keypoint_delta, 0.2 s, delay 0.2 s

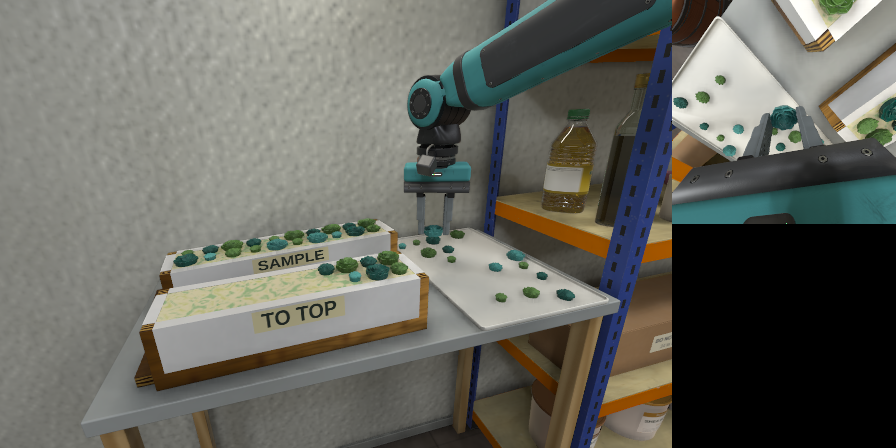R 174 219 585, 0 100 1, -97 0 24, 34. Camera 334, -2 33 94, 100 5 0

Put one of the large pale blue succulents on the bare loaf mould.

R412480430494501494505501502
